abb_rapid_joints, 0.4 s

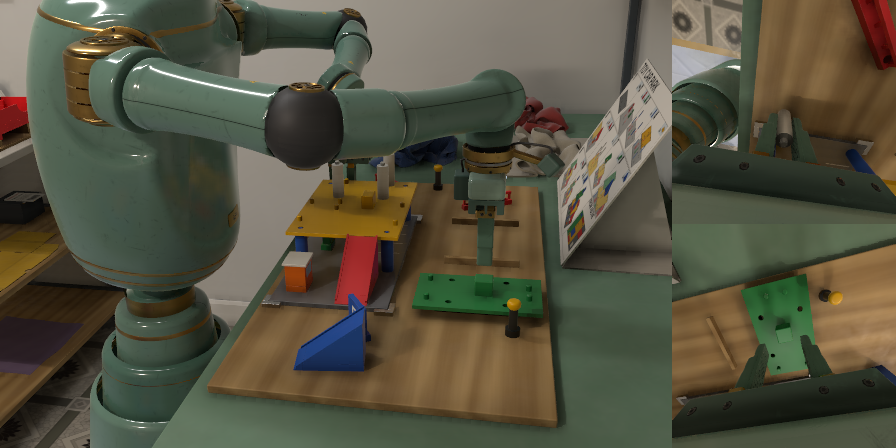R joints 95 30 -91 79 -127 104 21, 576 -174 900, 0 -1 -100, -7 -100 1, 46. L joints 91 50 -106 138 97 -94 23, 323 181 845, 0 -1 -100, 99 -11 0, 19. Torso joints 279. Base. Camera 523 -1142 1338, -15 91 -38, 99 15 -4
T_ROB_R: MoveAbsJ [94.6,29.7,-90.8,78.7,-126.7,103.7,20.8], vmax, fine, tool0;
T_ROB_R: g_MoveTo 45.9;
T_ROB_L: MoveAbsJ [91.4,50.2,-106.4,138.2,97.3,-94.3,23.0], vmax, fine, tool0;
T_ROB_L: g_MoveTo 19.0;
Set_torso [278.8];
Set_base [0.0,0.0,0.0];

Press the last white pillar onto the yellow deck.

T_ROB_R: MoveAbsJ [94.6,29.7,-90.8,78.8,-126.7,103.7,20.8], vmax, fine, tool0;
T_ROB_L: MoveAbsJ [93.3,50.4,-105.9,139.0,99.7,-95.0,23.4], vmax, fine, tool0;
T_ROB_L: g_MoveTo 0.0;
